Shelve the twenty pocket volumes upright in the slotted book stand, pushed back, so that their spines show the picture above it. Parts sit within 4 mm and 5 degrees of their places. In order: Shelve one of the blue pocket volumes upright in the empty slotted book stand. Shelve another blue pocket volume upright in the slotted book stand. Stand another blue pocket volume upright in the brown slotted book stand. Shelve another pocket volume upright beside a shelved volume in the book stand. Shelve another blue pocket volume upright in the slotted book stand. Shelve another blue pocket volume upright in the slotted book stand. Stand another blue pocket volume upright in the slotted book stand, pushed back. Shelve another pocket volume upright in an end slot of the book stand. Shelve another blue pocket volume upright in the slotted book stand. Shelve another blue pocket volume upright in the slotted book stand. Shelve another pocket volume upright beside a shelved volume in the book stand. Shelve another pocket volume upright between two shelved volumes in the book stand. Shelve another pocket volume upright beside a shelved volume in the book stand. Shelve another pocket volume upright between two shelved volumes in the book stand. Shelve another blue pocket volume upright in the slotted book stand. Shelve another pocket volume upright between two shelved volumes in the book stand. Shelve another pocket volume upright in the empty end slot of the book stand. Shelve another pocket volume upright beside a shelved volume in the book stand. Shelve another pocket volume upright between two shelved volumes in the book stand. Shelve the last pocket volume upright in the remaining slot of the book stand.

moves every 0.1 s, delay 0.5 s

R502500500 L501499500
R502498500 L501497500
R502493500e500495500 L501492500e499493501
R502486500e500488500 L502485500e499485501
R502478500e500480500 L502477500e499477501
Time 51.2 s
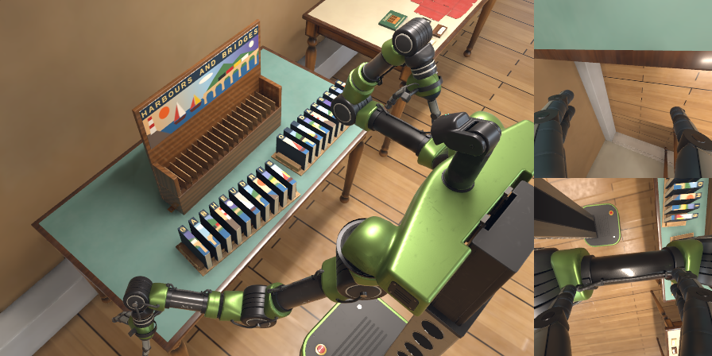C553 R600727472500600500430500571126t500425646i512574647m488574647e566751507 L391859361452588500562533429126t500575645i512426647m488426647e493813367

R502471500e500473500 L502470500e499472501
R502466500e500468500 L501465500e498470501
R502467500e500469500 L501465500e498470501
R502469500e500471500 L501467500e498471501
R502473500e500474500 L502471500e499472500
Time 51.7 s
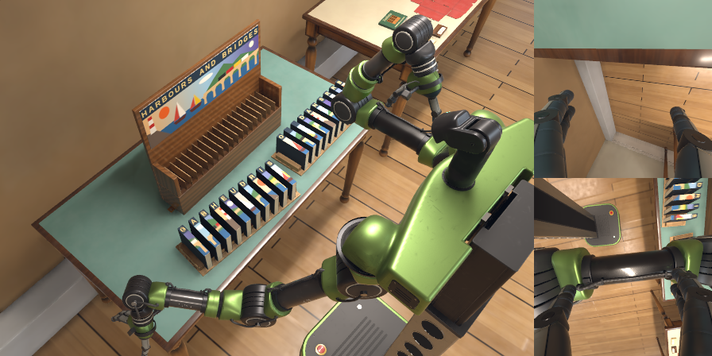C553 R600724472500600500430500571126t500425646i512574647m488574647e566748507 L391856361452588500562533429126t500575645i512426647m488426647e493809367

R502473500e500475500 L502472500e499472500
R502473500e500474500 L502472500e499471500
R502472500e500474500 L501471500e499470500
R502470500e500472500 L501469500e499470501
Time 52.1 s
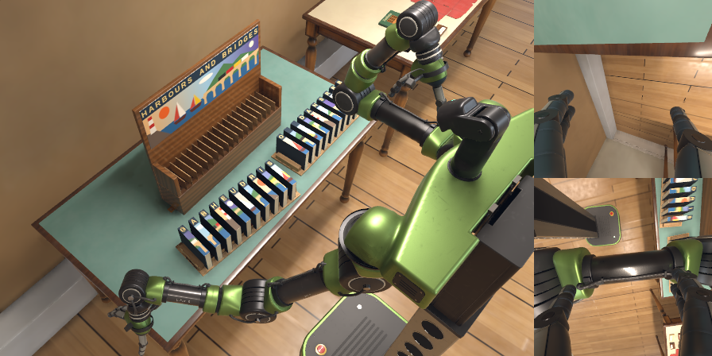C553 R600714472500600500430500571126t500425646i512574647m488574647e565737507 L391845361452588500562533429126t500575645i512426647m488426647e493800367

R502471500e500473500 L501470500e499470501
R502472500e500473500 L502470500e499471501
R502472500e500474500 L502471500e499471500
R503473500e500475500 L502471500e499471500
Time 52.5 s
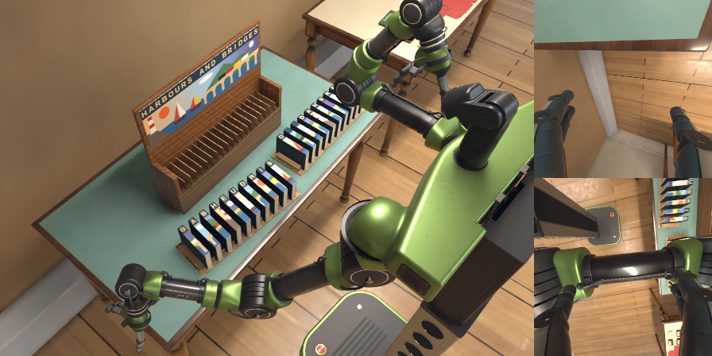C553 R600705472500600500430500571126t500425646i512574647m488574647e565729507 L391837361452588500562533429126t500575645i512426647m488426647e493792367

R503474500e500476500 L501473500e499471500
R503479500e501481499 L501478500e499472500
R502486500 L501485500e499479500
hold
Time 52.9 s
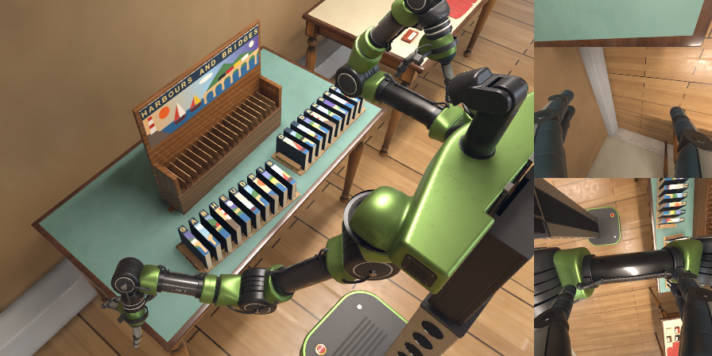C553 R600696472500600500430500571126t500425646i512574647m488574647e565720507 L391828361452588500562533429126t500575645i512426647m488426647e493783367

hold
hold
hold
hold
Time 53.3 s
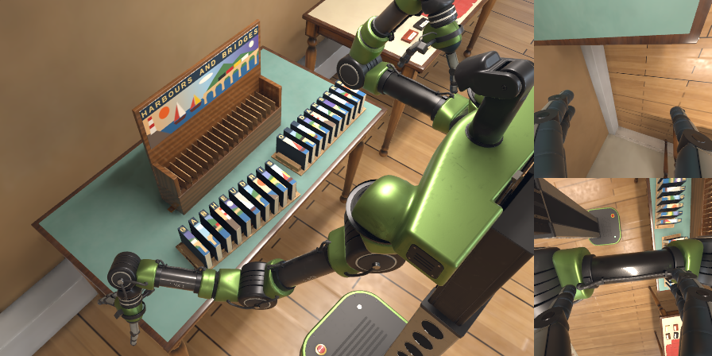C553 R600689472500600500430500571126t500425646i512574647m488574647e566713507 L391821361452588500562533429126t500575645i512426647m488426647e493774367

hold
B503501501
B511503504
L501499500 B522507509
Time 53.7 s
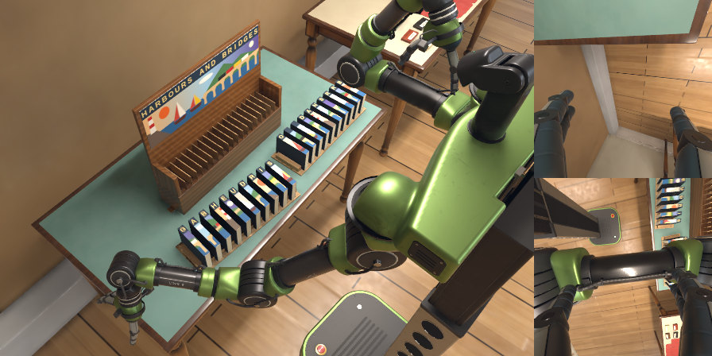C553 R599688472500600500430500571126t500425646i512574647m488574647e566712507 L391820361452588500562533429126t500575645i512426647m488426647e493773367

B533510513
B541512516
B545514517
R499500500 B546515518
B545514518
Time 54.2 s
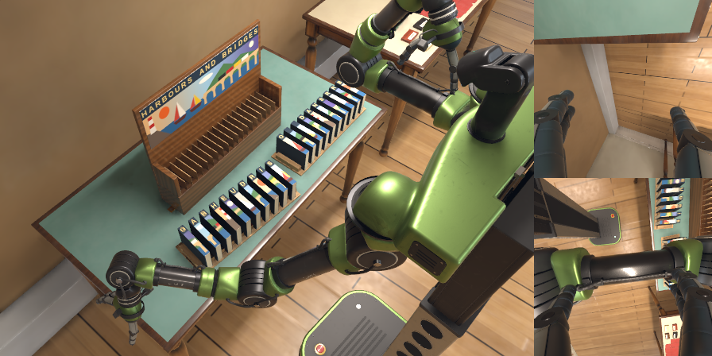C553 R598688473500600500429500570126t500425646i512574647m488574647e560712509 L389819361452588499562534429126t500575645i512426647m488426647e489773368

B540512516
B533510513
B524508509
B513504505
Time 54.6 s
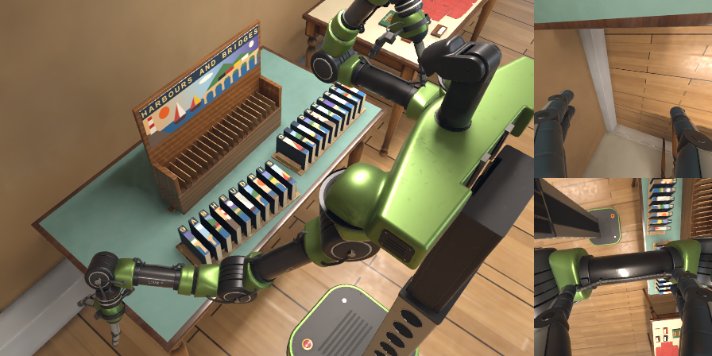C553 R575688483501600500426501567126t500425646i512574647m488574647e536712515 L373820360452588497566533432126t500575645i512426647m488426647e473773372

hold
hold
hold
hold
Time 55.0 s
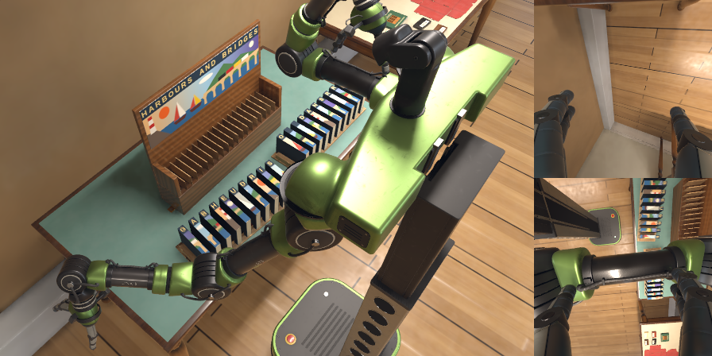C553 R556688488501600500423500563126t500425646i512574647m488574647e518712520 L360820357453588495569533435126t500575645i512426647m488426647e460774373

hold
hold
hold
hold
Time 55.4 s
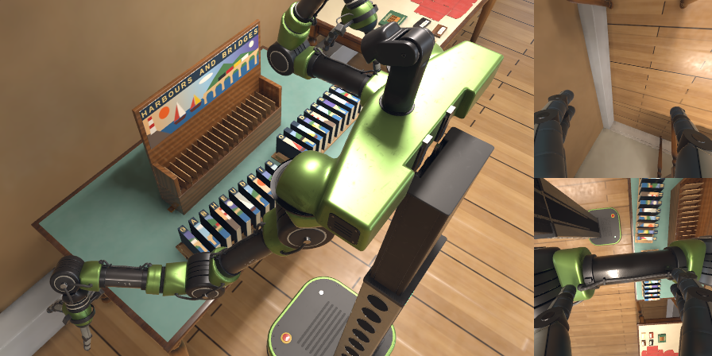C553 R555688489500600500422500563126t500425646i512574647m488574647e517712520 L359820356452588494569533436126t500575645i512426647m488426647e460774373

hold
hold
hold
hold
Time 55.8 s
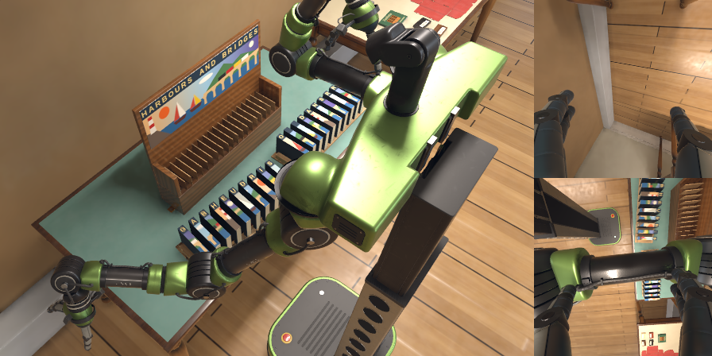C553 R553688489501600500422500563126t500425646i512574647m488574647e516712520 L358820357453588494569533436126t500575645i512426647m488426647e459773373

hold
R501501502500498497500t500508500i500492500m500492500 L502501503502498501500t500491500i500509500m500509500
R502503504499496493500t500512500i500488500m500488500 L504502506504496503500t500488500i500512500m500512500
R502505506499492488500t500511500i500489500m500489500 L506504509507493504500t500489500i500511500m500511500
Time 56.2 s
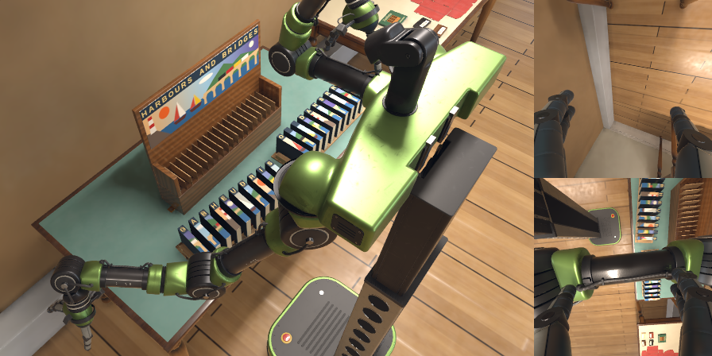C553 R554688489500600500422500563126t500425646i512574647m488574647e516712520 L359820356452588494569533436126t500575645i512426647m488426647e459774373

R501507509499490483500t500510499i500490499m500490499 L507506513509491506500t500489500i500511500m500511500
R499508511499487480500t500511500i500489500m500489500 L508507515511489506500t500489500i500511500m500511500
R497508513499486478500t500511500i500489500m500489500 L509508516512488506500t500489500i500511500m500511500
R496508514500486477500t500512500i500488500m500488500 L510507516512488506500t500489500i500511500m500511500
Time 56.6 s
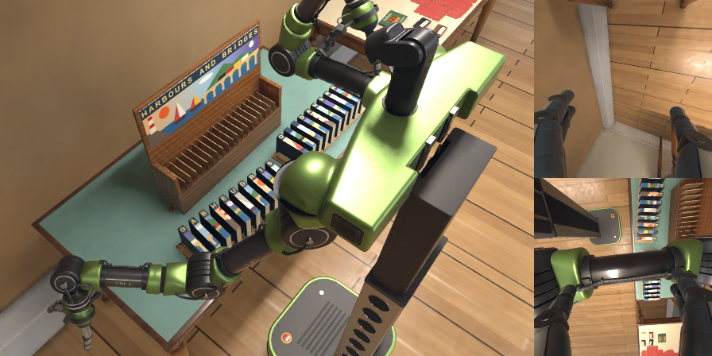C553 R554688489502600500422501562122t500430646i512569647m488569647e516713519 L358820357452588495569534437122t500570646i512431647m488431647e460774373

R496508515501485477500t500511500i500489500m500489500 L511507516512488505500t500489500i500511500m500511500
R495508515501485478500t500511500i500489500m500489500 L512506516512487505500t500489500i500511500m500511500
R493509516502485478500t500511500i500488500m500488500 L512505516512487504500t500489500i500511500m500511500
R492509516502485478500t500512500i500488500m500488500 L513505516512487504500t500489500i500512500m500512500
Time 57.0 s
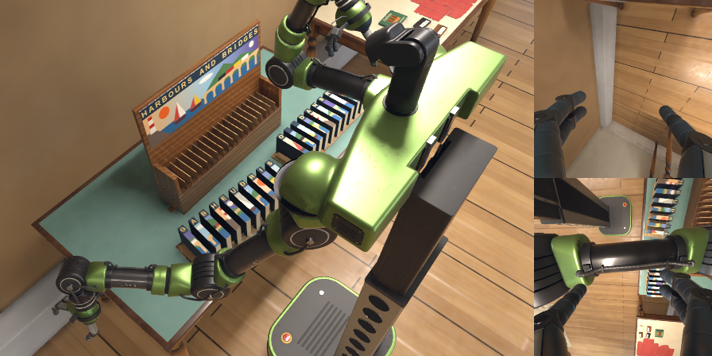C553 R554690492520598499417517553093t500444646i512554647m488554647e513724511 L360822361447585498573544448093t500556646i512446647m488446647e463777374

R490510517503484478500t500512500i500488500m500488500 L513505516513488503500t500488500i500512500m500512500
R489510517503484479500t500512500i500488500m500488500 L514505515513488503500t500487500i500512500m500512500
R488510517504484479500t500504499i500497499m500497499 L515504515513488502500t500496499i500503499m500503499
R486511518504484479500t500511497i500491498m500491498 L515503515512487502500t500489497i500509498m500509498
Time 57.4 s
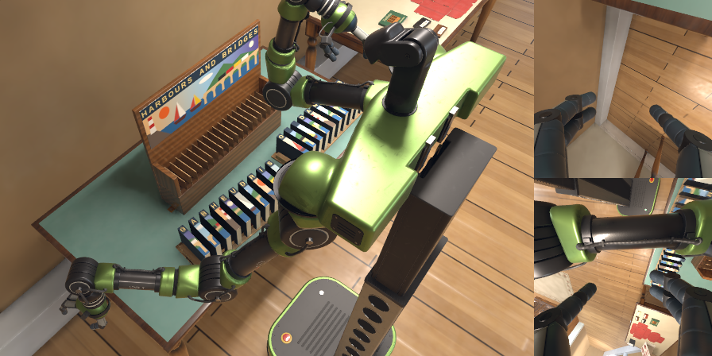C553 R552693497543590505417538540067t500458646i512541647m488541647e512737501 L363825366443582501576554464067t500542646i512459647m488459647e468780374

R485511518504483479500t500503499i500498499m500498499 L516503515512487501500t500497499i500502499m500502499
R484512518504483479500t500510498i500492499m500492499 L517503515513487500500t500490498i500507499m500507499
R484513518505483480500t500499501i500499501m500499501 L518503515513488500500t500501501i500501501m500501501
R483513518505482480500t500503500i500498500m500498500 L518502515513488499500t500497500i500503500m500503500
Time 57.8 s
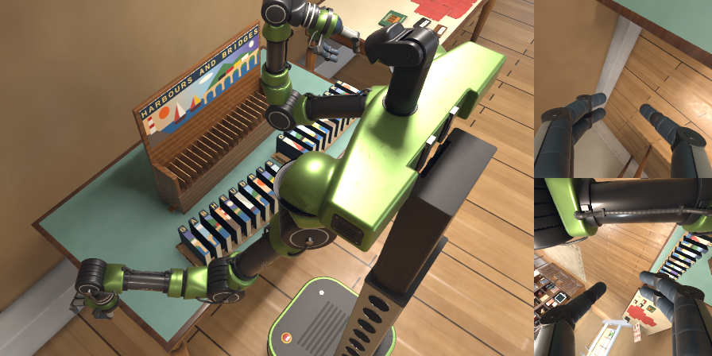C553 R549696502562577516422557527038t500472646i512527647m488527647e514749492 L367827371440580504578560483039t500528646i512472647m488472647e473783374

R482514519505482480500t500496502i500502501m500502501 L519502515512488499500t500504502i500499501m500499501
R481515519505482480500 L519502515512488498500t500503501
R480516519505482480500t500497501 L520501516513488497500
R480516519505482481500 L521501516513489497500t500501500
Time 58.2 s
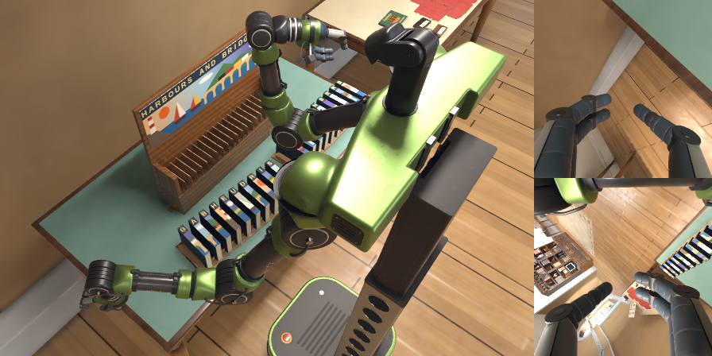C553 R544699508574560531434573517025t500479644i512522645m488522645e520761484 L371828376438578506579562503027t500521644i512477646m488477646e478786374

R479517518505482481500 L521500516513489496500
R479518518506482481500 L522500515512489496500
R479518518506481481500 L522499515512489495500
R479519519505481482500 L524500516512489495500
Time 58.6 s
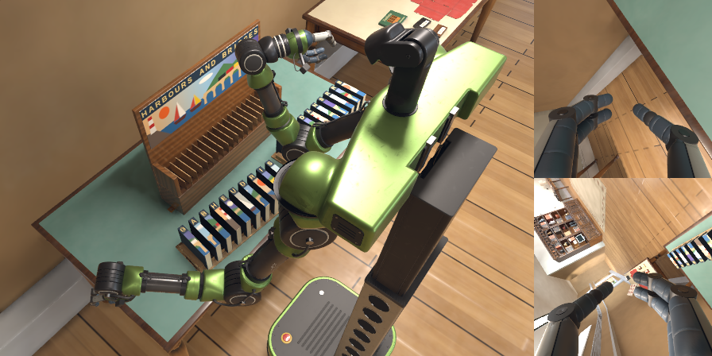C553 R538703514578541548449585510029t500477646i512522646m488522646e528771477 L377829380438578508578559521029t500524646i512477647m488477647e484788374

R479519519505481482500 L524499516512490495500
R478520518505481482500 L525498516512490494500
R478520518505480481500 L525497516512490494500
R477521517504480481500 L526497516512490493500
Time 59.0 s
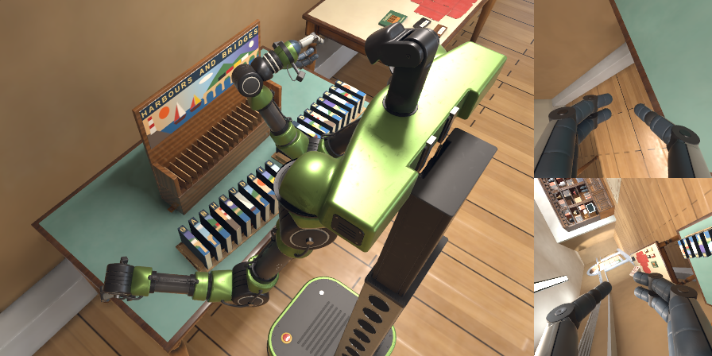C553 R531708521573521565467594507030t500476646i512523647m488523647e539780473 L383830385441580511576552539030t500524645i512477647m488477647e489790374

R477522517504480482500 L526497516512491492500
R477522516504480482500 L527496516512492492500
R477522515503480482500 L527495517512492492500
R477523514503480482500 L528495517512492491500
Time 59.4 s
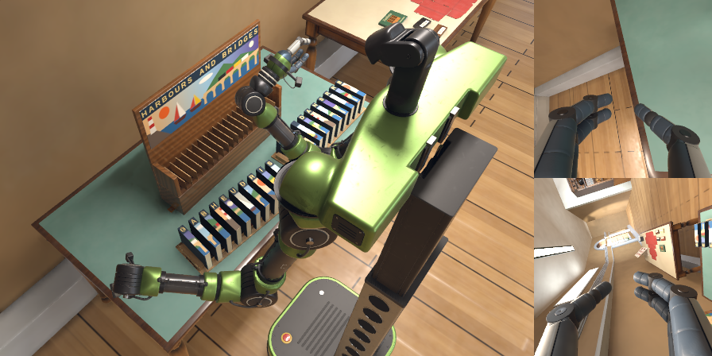C553 R523713527561503579485599507030t500476646i512523647m488523647e551787469 L391829390444582515574541553030t500524645i512477647m488477647e495792375

R477523513502480482500 L529494517512492491500
R476524512502480482500 L530494516512493490500
R476525510501480482500 L529493516511493490500
R475526509500480482500 L526494513510495491500
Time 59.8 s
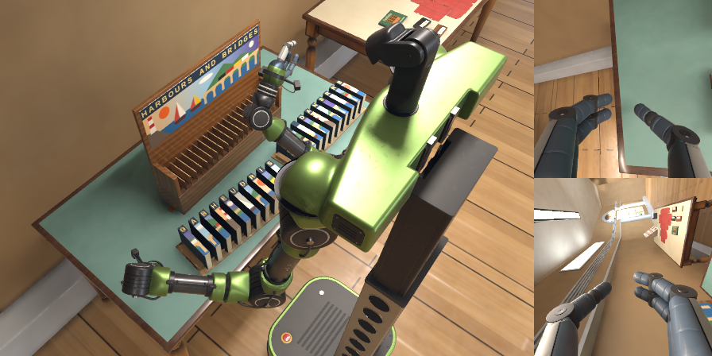C553 R515720533542489590504599511030t500476646i512523647m488523647e564792467 L399829395449584520571527565030t500524645i512477647m488477647e500793375

R474527507499479481500 L521494511508496493500
R474529505499479481500 L514496507
R474530503498480481500
R474531500498480481500
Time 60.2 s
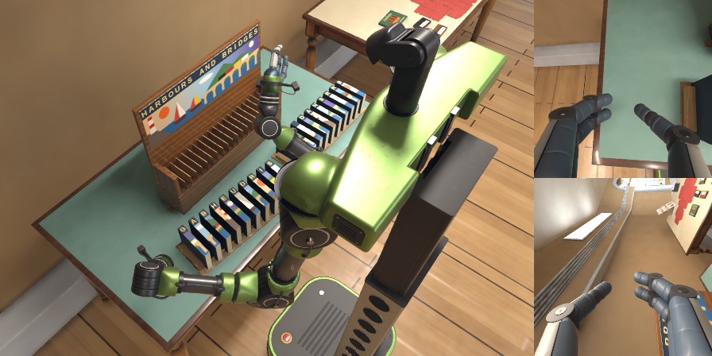C553 R506727537519480596520597516030t500476646i512523647m488523647e575794465 L408827401456586526567511574030t500524645i512477647m488477647e506794375

R473533499497481481500
R473535497496481481500
R474536495496481481500
R475538493495481481500
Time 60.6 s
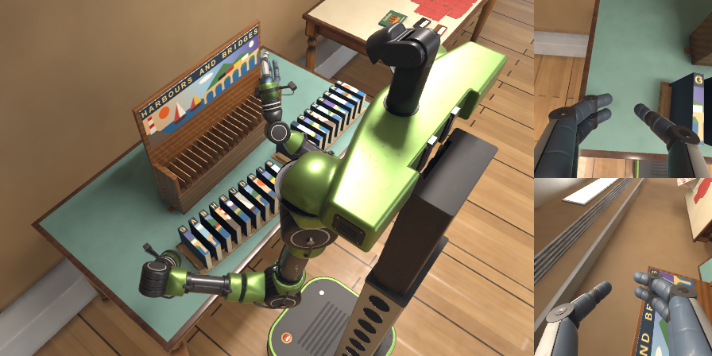C553 R497735539493480598536591521030t500476646i512523647m488523647e584795463 L414826404461587531564501577030t500524645i512477647m488477647e509795375

R476540491494482480500
R477542489493482480500
R478543487493483480500
R480544486493483480500
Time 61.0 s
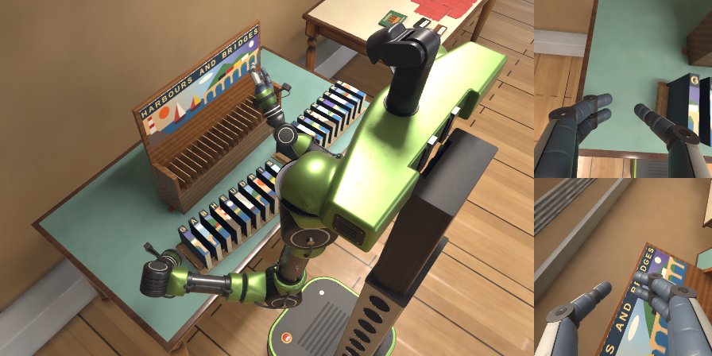C553 R487746539470487594549583527030t500476646i512523647m488523647e590795461 L414826405461586532564500577030t500524645i512477647m488477647e509795375

R481545485492484479500
R484547484492484479500
R486548483491485478500
R488549481491486478500
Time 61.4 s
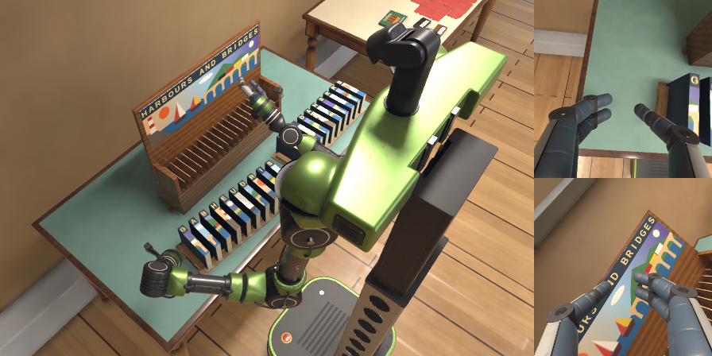C553 R479759536450501587560573533030t500476646i512523647m488523647e593795459 L414826405461586532564500577030t500524645i512477647m488477647e509795375

R490549479491486478500
R492549478491486478500
R495548478490487478500
R497547477490487478500
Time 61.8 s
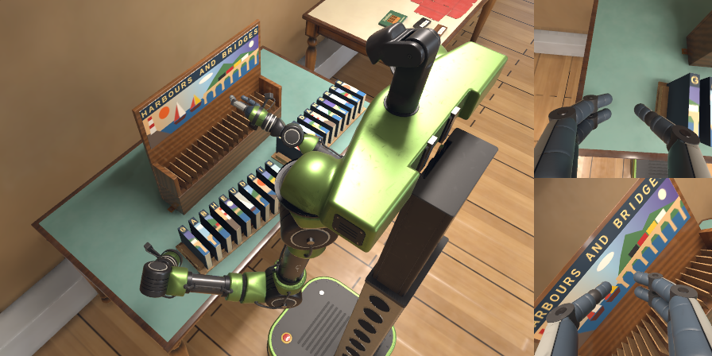C553 R472774531438521576569561539030t500476646i512523647m488523647e594795459 L414826405461587532564500577030t500524645i512477647m488477647e509795375

R500546476490488478500
R502545475490488477500
R505544475491489477500
R507543474491489477500
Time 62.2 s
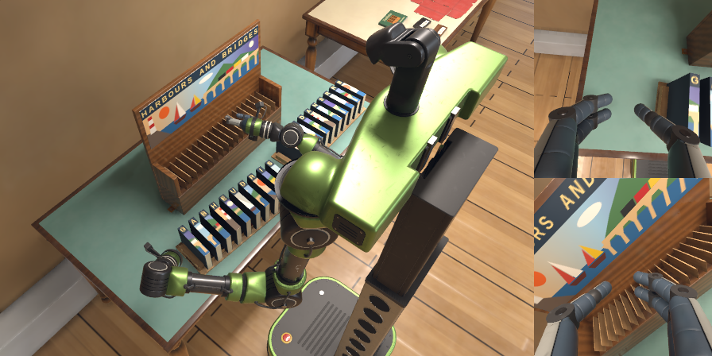C553 R468790525435543563575548545030t500476646i512523647m488523647e592795459 L414826405461586532564500577030t500524645i512477647m488477647e509795375

R509541474491489476500
R511539473491490476500
R513536474491490476500
R515533474492491476500
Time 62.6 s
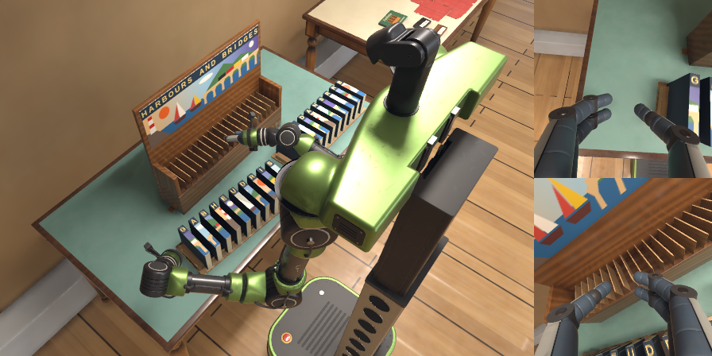C553 R468806517441564549579534551030t500476646i512523647m488523647e590795460 L414826405461587532564500577030t500524645i512477647m488477647e509795375

R517531473492491475500
R519528474493491475500
R519524475494492476500
R518519478495493479500
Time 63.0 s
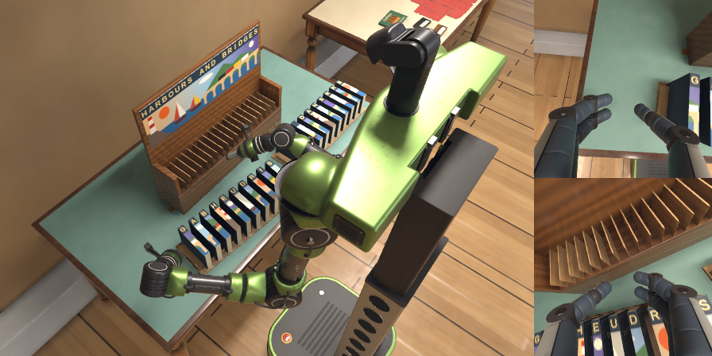C553 R471819508455581536580519557030t500476646i512523647m488523647e586795462 L414826405461587532564500577030t500524645i512477647m488477647e509795375

R514513483496494483500
R510507489
hold
hold
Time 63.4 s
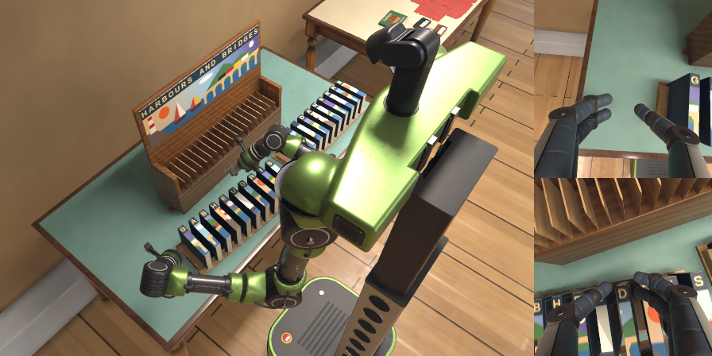C553 R476830500475593526577503564030t500476646i512523647m488523647e581795464 L414826405461587532564500577030t500524645i512477647m488477647e509795375

hold
R501500500
hold
hold
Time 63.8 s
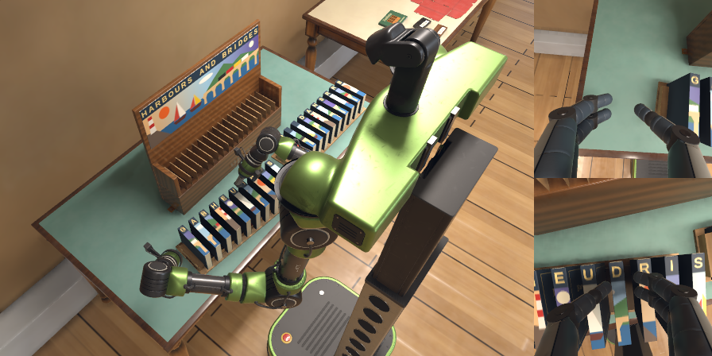C553 R480834494490597521572493569030t500476646i512523647m488523647e578795465 L414826404461587532564500577030t500524645i512477647m488477647e509795375

hold
R502499500 L502499500
hold
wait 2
R500511498495501495500
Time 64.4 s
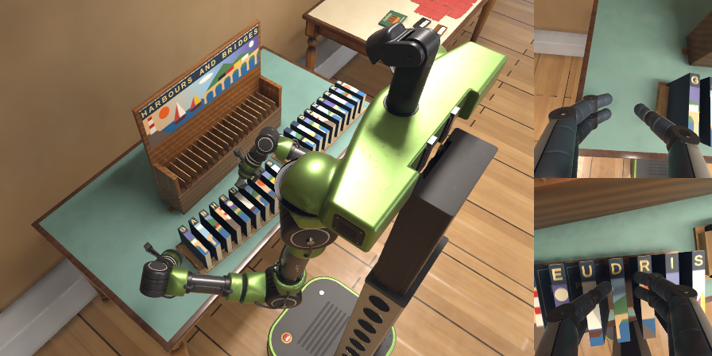C553 R481834494491597520572492569030t500476646i512523647m488523647e578795465 L414826405461586532564500577030t500524645i512477647m488477647e509795375

R498522496490501490500
R498529497487501487500
R498527499487501487500t500505500i500496500m500496500 L501499500
R499520500490501491500i500495500m500495500
R501513500t500505500i500495500m500495500
Rt500498500i500495500m500496500
Rt500502499i500501500m500500499
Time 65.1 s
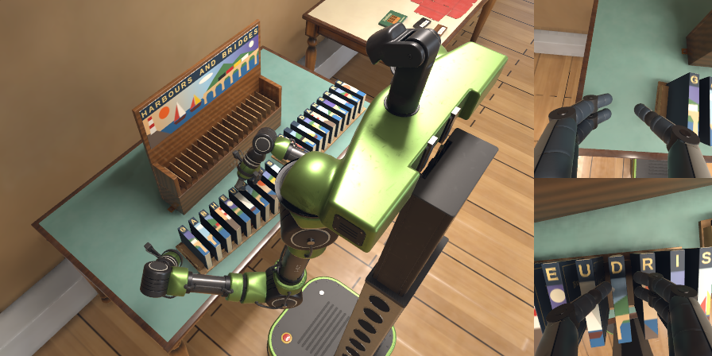C553 R480840493499599513572492569030t500476646i512523647m488523647e574794467 L414826404461586532564500577030t500524645i512477647m488477647e509795375

Rt500511496i500495498m500494498
R501498501500500501500t500520492i500489496m500489496
R501486500503500503500t500524489i500483493m500483493
R502473499506500506500t500522490
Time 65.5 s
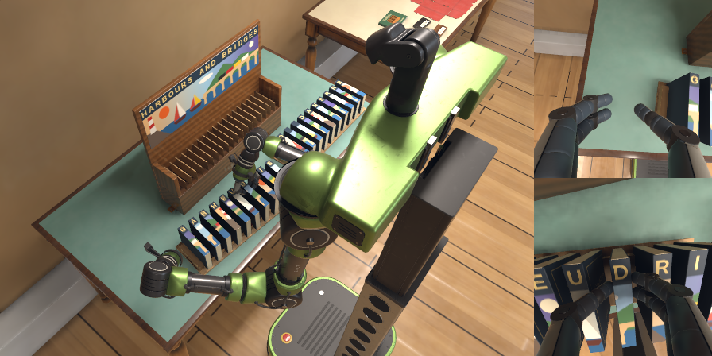C553 R480843493507600505572492569022t500479646i512518646m488518647e568792469 L414825404461586532564500577030t500524645i512477647m488477647e509795375

R502457498510499511500t500521491i500482493m500482493
R503445498513499514500
R503434498515498517500
R504429498516498518500
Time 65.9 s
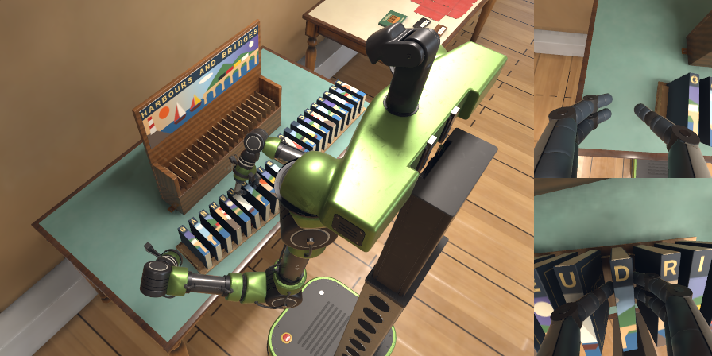C553 R480844493507600505572492569018t500482644i512518646m488518646e569793469 L414826405461587532564500577030t500524645i512477647m488477647e509795375

R504427498516499518500
R504429499516499518500
R506434502516499518500
R509441507516499518500
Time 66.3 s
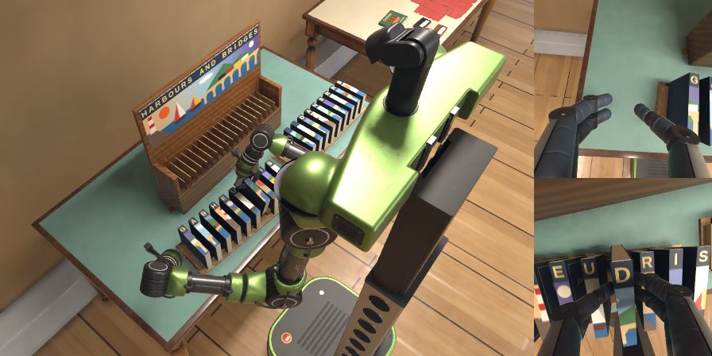C553 R480829493493598517572493569018t500483644i512518646m488518646e575794466 L414825404461586532564500577030t500524645i512477647m488477647e509795375

R515450516517499518500
R520460524517499518500
R524472532517498518500
R526483536517498519500
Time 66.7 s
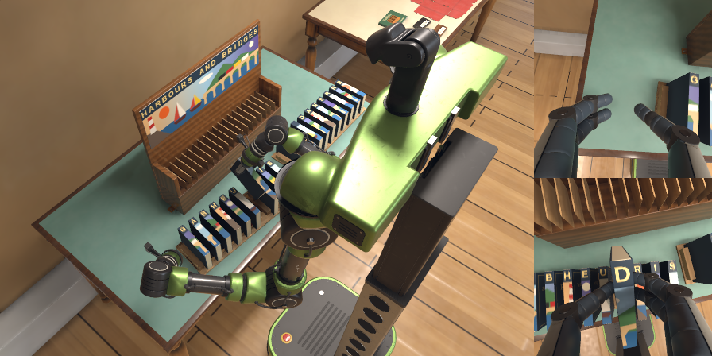C553 R480807493474590534572495569018t500483644i512518646m488518646e582795463 L414825404461587532564500577030t500524645i512477647m488477647e509795375

R527493539517498519500
R527502539517499519500
R526509540517499518500
R526516539517499518500
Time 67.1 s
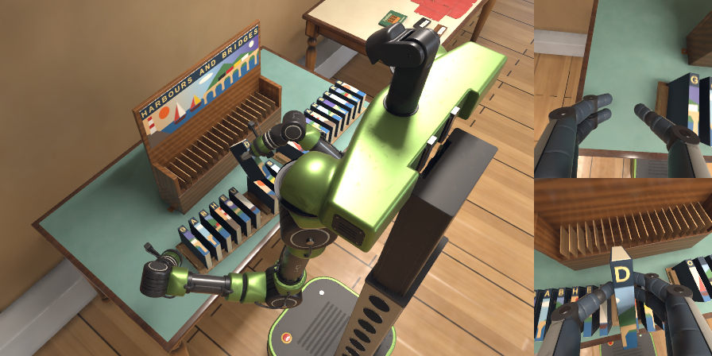C553 R485793500456576548572497569018t500483644i512518646m488518646e591795460 L414825404461587532564500577030t500524645i512477647m488477647e509795375

R525522537517500518500
R523526533518500519500
R517529526518500519500
R510530519518500519500
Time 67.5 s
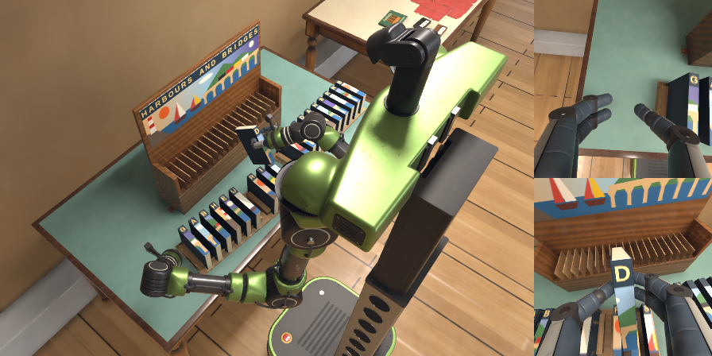C553 R492792512442556559571499571018t500483644i512518646m488518646e606793451 L414825405461586532564500577030t500524645i512477647m488477647e509795375

R500530516517500519500
R492530515517500518500
R490527514515500516500
R490522511512500513500t500520492
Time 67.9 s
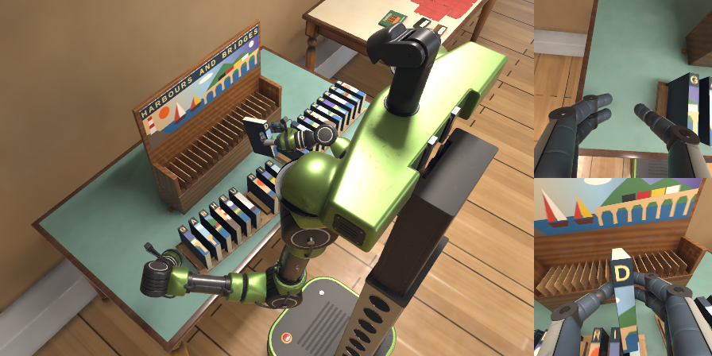C553 R498800523432532566569500572018t500483644i512518646m488518646e611790440 L414825405461586532564500577030t500524645i512477647m488477647e509795375

R494514507508500508500
hold
hold
hold
